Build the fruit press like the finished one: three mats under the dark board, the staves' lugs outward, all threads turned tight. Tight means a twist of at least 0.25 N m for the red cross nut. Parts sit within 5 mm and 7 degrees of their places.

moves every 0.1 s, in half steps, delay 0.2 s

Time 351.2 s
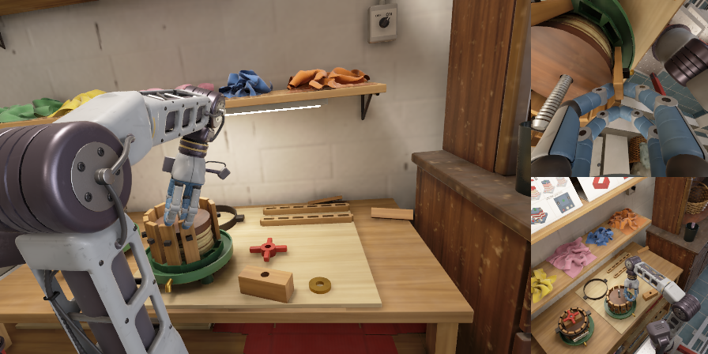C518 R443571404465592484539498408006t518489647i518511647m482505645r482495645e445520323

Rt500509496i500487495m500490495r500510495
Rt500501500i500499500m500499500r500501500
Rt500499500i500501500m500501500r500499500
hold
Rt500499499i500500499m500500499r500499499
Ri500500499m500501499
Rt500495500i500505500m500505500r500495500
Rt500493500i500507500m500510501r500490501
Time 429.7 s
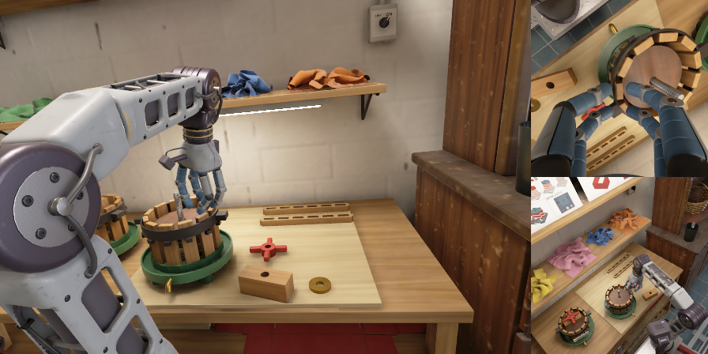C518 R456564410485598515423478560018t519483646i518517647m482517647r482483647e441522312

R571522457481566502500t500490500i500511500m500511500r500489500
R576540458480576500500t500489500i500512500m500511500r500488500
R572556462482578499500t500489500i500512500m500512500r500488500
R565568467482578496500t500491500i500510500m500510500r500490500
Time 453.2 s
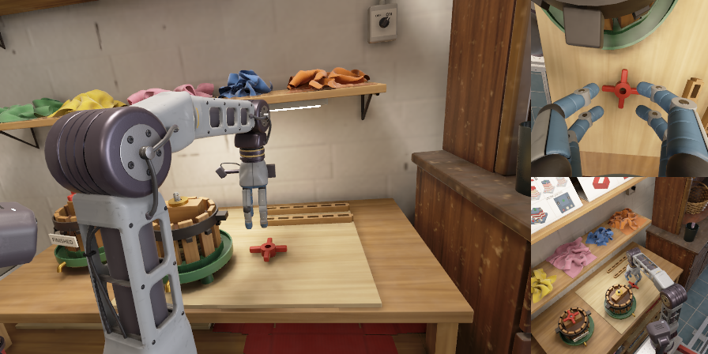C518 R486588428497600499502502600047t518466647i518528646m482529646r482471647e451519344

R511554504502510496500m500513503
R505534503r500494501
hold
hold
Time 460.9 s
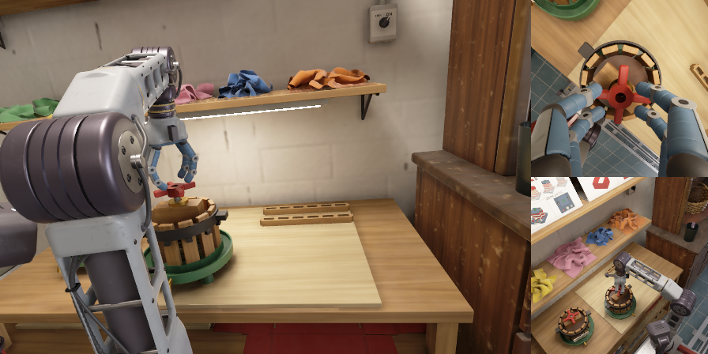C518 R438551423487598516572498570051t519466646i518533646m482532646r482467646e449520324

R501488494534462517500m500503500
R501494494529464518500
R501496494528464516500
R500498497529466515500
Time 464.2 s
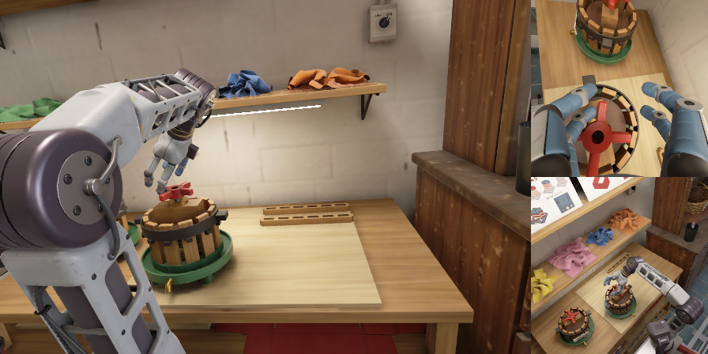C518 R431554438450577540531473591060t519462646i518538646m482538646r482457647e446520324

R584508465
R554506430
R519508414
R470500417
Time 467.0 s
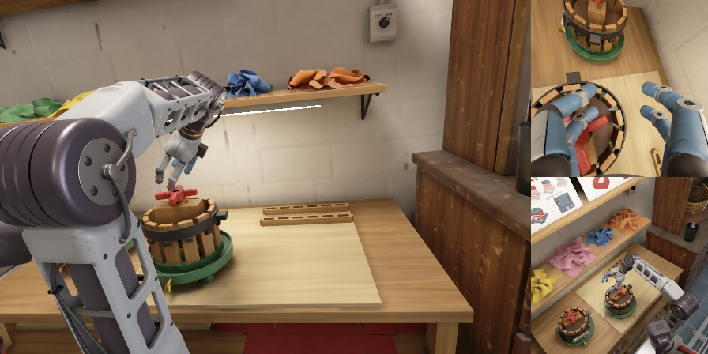C518 R437555442450577540532474591060t519462646i518538646m482538646r482463646e446519328

Rr500499501
Rr500498500
hold
R502498499t500502500i500498500m500498500r500502500
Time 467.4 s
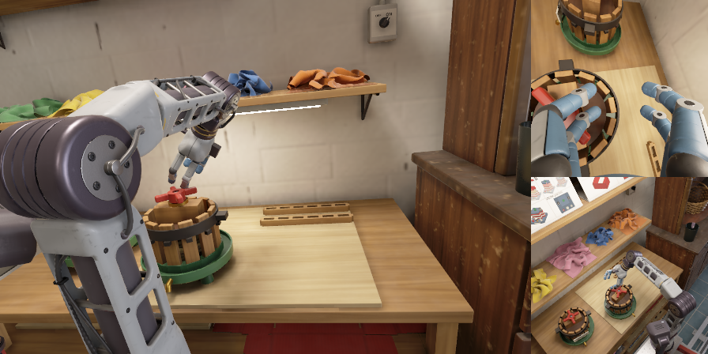C518 R441556443450577540531473591060t519462646i518538646m482538646r482464647e446519329

R502482499t500505500i500495500m500495500r500505500
R499468498502498499500t500508500m500491500
R498472497504484492500t500505500i500495500m500495500r500506499
R497488492506468482500t500505500i500495500m500495500
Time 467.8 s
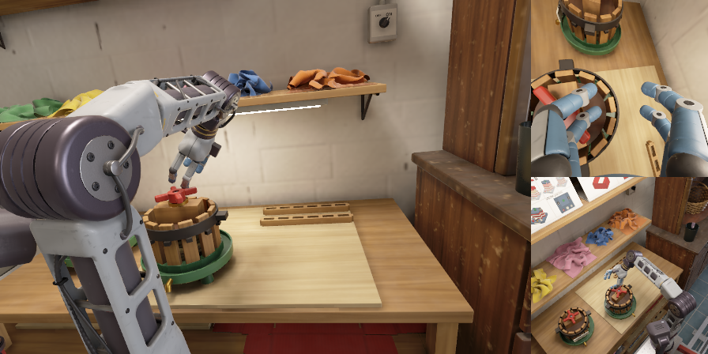C518 R441554442450577540531473591054t519465646i518535646m482535646r482467647e446519329

R497498487509452473500t500503500i500495500m500496500r500503500
R495500481511440466500t500503499i500496499m500495499r500505499
R495502481511432466500t500512497i500483496m500482496r500518496
R495502481511430469500t499500500i500499500m500499500r500501500
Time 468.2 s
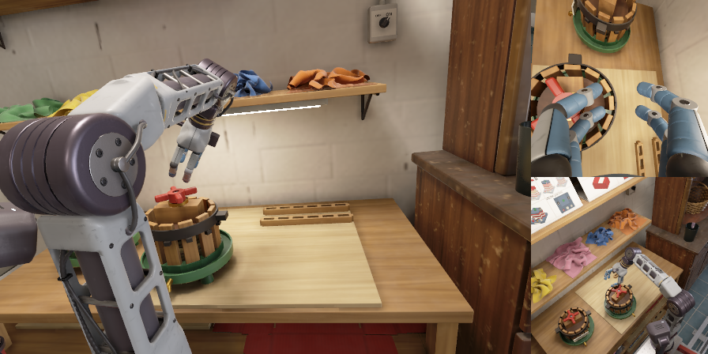C518 R441552440452582532503466594043t519471646i518530646m482529646r482472646e447519332

R495502481509428473500t500498501m500503501r500496501
R495500481509428475500
R494500482507426479500r500495501
R495502481505426481500
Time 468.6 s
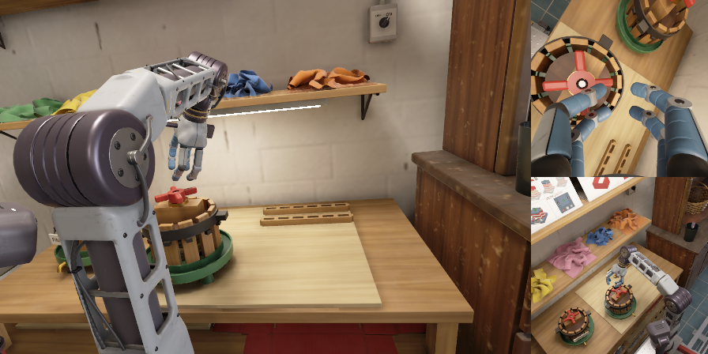C518 R440552436459590516451464579037t518473646i518526646m482525646r482475646e449519337

R495504484505430484500
R495504484508436484500
R496506485509442483500
R495506484512448480500
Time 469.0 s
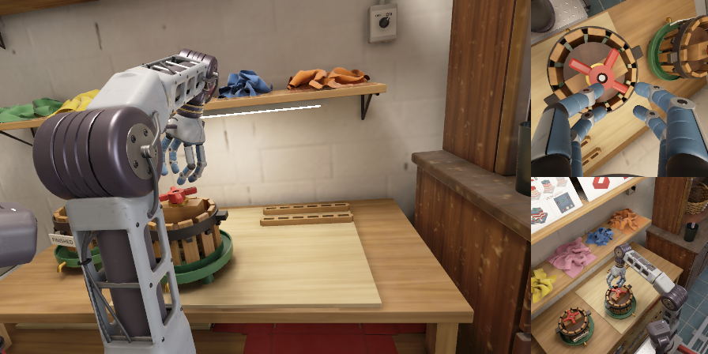C518 R439553432467594501415470543040t519472646i518528646m482527646r482473647e449519341

R495506484514450482500
R495506484512450480500
R496508485510448480500
R495508484508448481500
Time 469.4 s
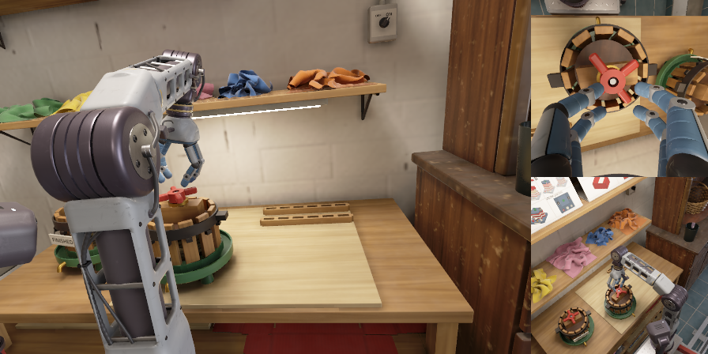C518 R439554428479598499402480506040t519472646i518528646m482527646r482472647e449519338

R495508484505450481500
R496508485504452482500
R497512490502462486500
R497516492501476492500
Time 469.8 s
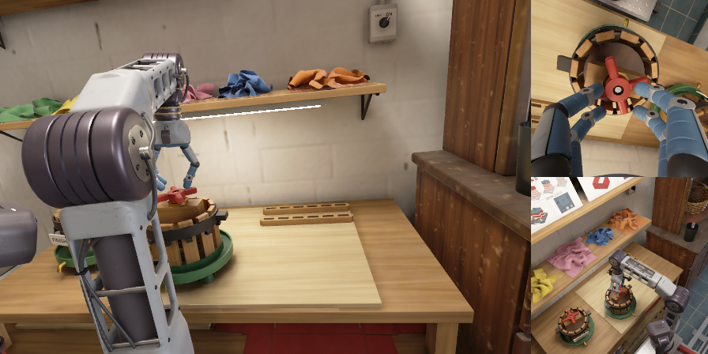C518 R438556425494600499405494470040t519472646i518528646m482527646r482472647e449519335

R498524497501488494500
R499528498
R500522500500500500500
hold
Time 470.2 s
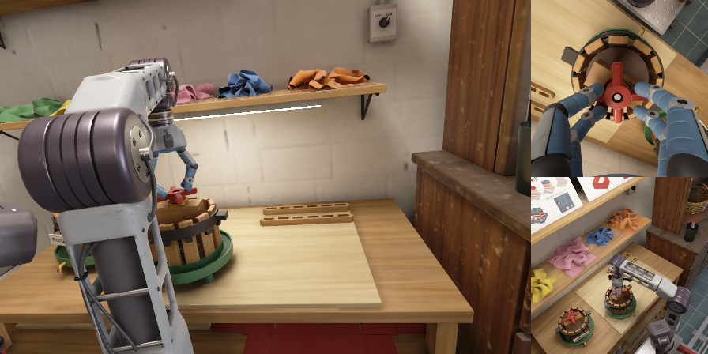C518 R438560424500600499411500455040t519472646i518528646m482527646r482472647e450519334

hold
hold
R500500500500522500500
R500500500500546500500
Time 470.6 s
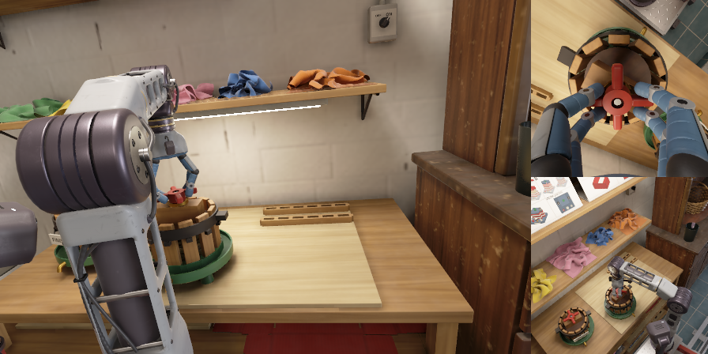C518 R438561424500600499411500455040t519472646i518528646m482527646r482472647e450519333

R500500500500568500500
R500500500500582500500
R500500500500590500500
R500500500499592498500
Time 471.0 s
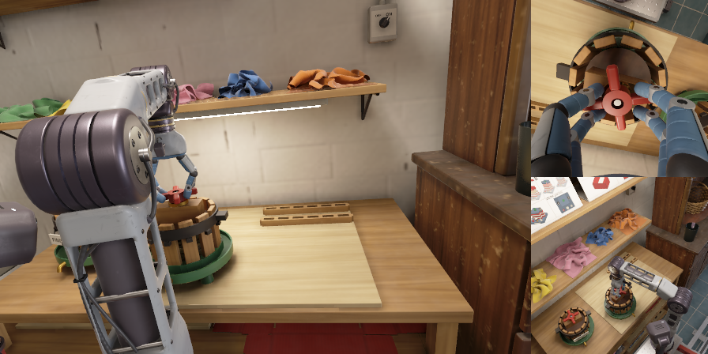C518 R438562424500600500400500497040t519472646i518528646m482527646r482472647e450519333

R500502500499592498500i500500501
R500502500500590500500
R500500500500590500500
R500500500498592501500r500499500
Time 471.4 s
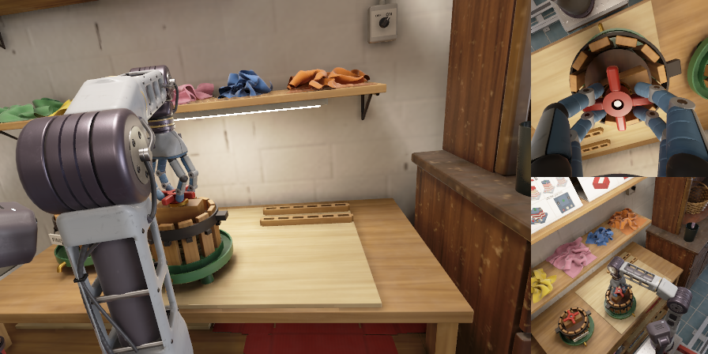C518 R438562424500600500418500557040t519472646i518528647m482527646r482473647e450519333

R500500500498592501500i500500499
R500500500500592500500
R500500500500592500500
R499500498500588500500
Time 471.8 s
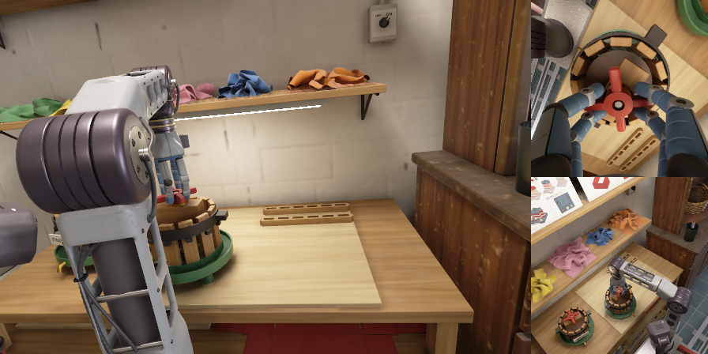C518 R438562424500600499468500595040t519472646i518528646m482527646r482473646e450519333

R499500498499574498500r500498500
R497500500499556498500
R497500500500532500500
R497500500501514502500i500500501r500496501
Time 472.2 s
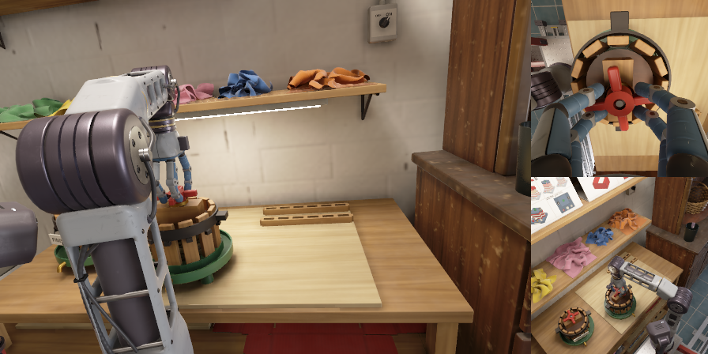C518 R439562424500600499520501598040t519472646i518528646m482527646r482474646e450519333

Rr500495501
hold
Rr500494501
hold
Rr500493501
R496496501500496500500
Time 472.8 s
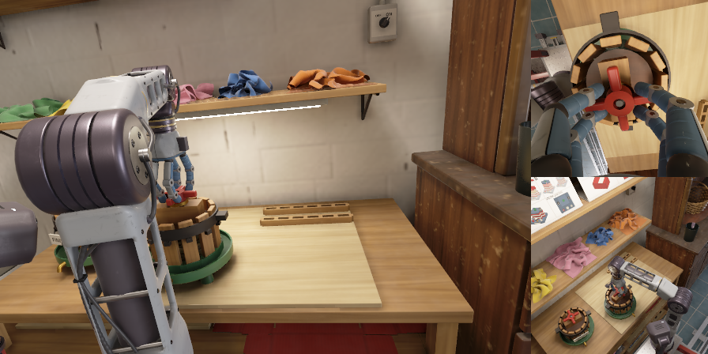C518 R439562424499600500524500597040t519472646i518528647m482527646r482474646e450519333

R496488501500488500500
R496472498r500493501
R501458494500496500500
R516462482
R537474466r500502499
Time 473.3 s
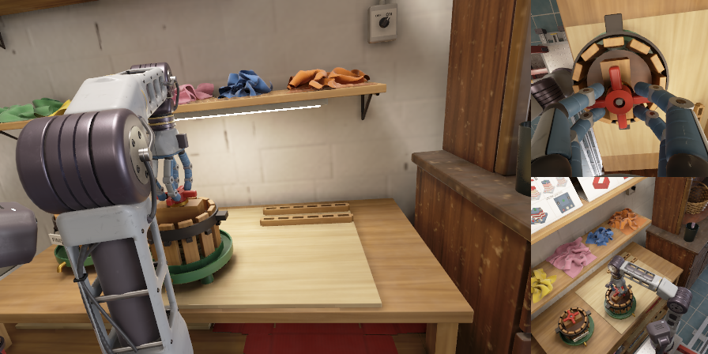C518 R438558424499600500519500598040t519472646i518528647m482527646r482469647e449519334

R555478447r500504499
R565474437r500504499
R559476442r500503500
R544484456499500498500
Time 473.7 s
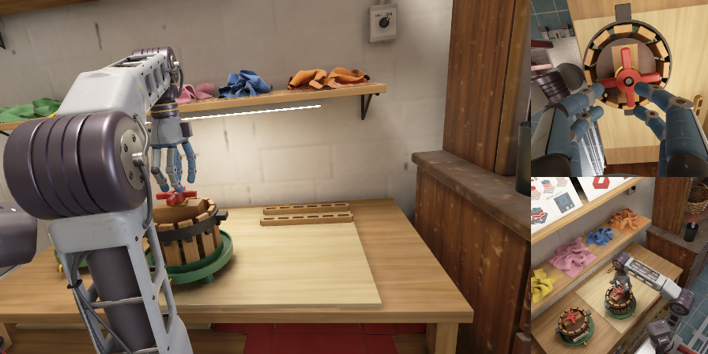C518 R446552416499600500519500598040t519472646i518528647m482527646r482470647e449519326

R523492477
R509496493
hold
hold
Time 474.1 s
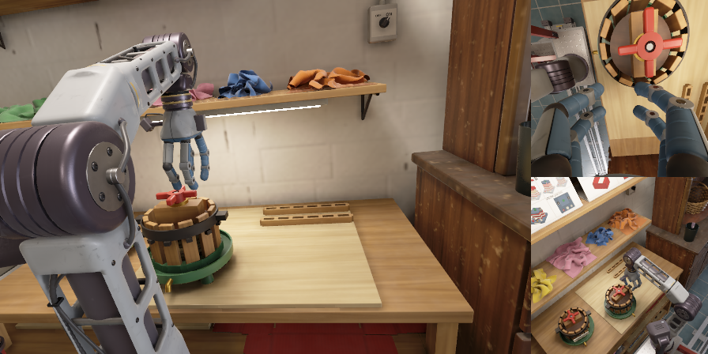C518 R454549408499600500519500598040t519472646i518528647m482527646r482472647e447520321

hold
hold
hold
hold
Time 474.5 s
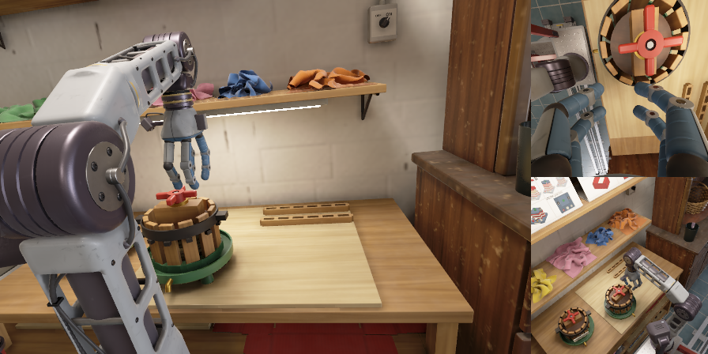C518 R454549408500600500519500598040t519472646i518528647m482527646r482472647e448520321

hold
hold
hold
hold
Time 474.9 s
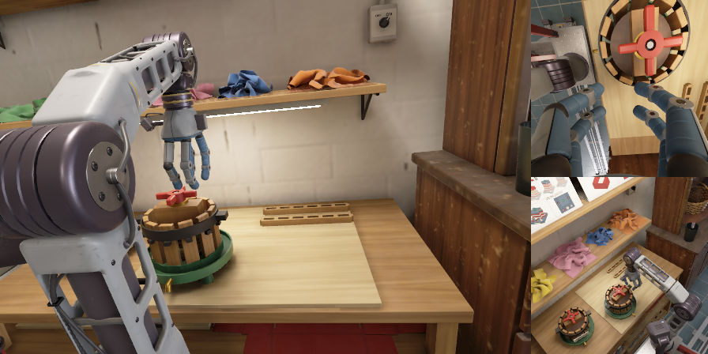C518 R454549408500600500519500598040t519472646i518528647m482527646r482472647e448520321

hold
hold
hold
hold
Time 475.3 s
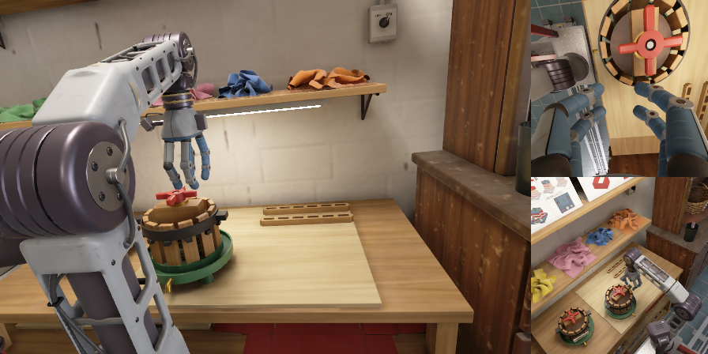C518 R454549408500600500519500598040t519472646i518528647m482527646r482472647e448520321

done
